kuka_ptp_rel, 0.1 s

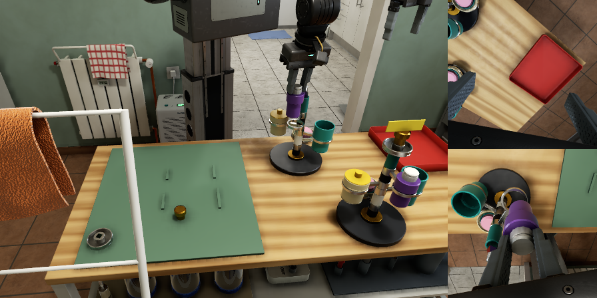R joints 112 5 -115 84 -69 34 0, 523 -60 286, -18 3 -98, -18 -98 0, 27. L joints 129 25 -127 91 -72 35 149, 562 265 393, 0 0 -100, 0 100 0, 110. Torso joints 811. Base. Camera 1111 -619 647, -71 40 -58, 50 87 0

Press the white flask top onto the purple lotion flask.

R: PTP_REL {A1 -0.30, A2 -0.51, A3 -0.24, A4 -0.86, A5 0.06, A6 0.07, A7 -0.32}
R: GRIP(1.6)
L: PTP_REL {A1 0.02, A2 0.09, A3 0.00, A4 0.09, A5 0.01, A6 -0.03, A7 0.01}
